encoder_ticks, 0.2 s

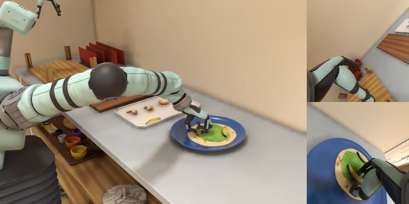R joints 131 88 -126 99 -129 72 -111, 603 -439 10, 0 1 -100, 71 -71 0, 8, tips 15 25 90, 15 52 92, 5 38 56. L joints 45 135 9 93 158 -102 51, 425 367 346, 0 0 -100, -100 0 0, 81, tips 13 10 103, 18 -89 104, 3 -90 105. Torso joints 117. Base. Camera -76 -1178 552, 52 76 -39, 82 -58 -5
3535,3045,618,3175,579,2862,788,8,15,25,90,15,52,92,5,38,56,2558,3585,2149,3102,3850,891,2633,81,13,10,103,18,-89,104,3,-90,105,117,0,0,2048

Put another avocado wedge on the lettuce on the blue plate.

3535,3045,618,3175,579,2862,789,0,15,28,89,16,49,90,5,38,55,2558,3585,2149,3102,3850,891,2633,81,13,10,103,18,-89,104,3,-90,105,117,0,0,2048
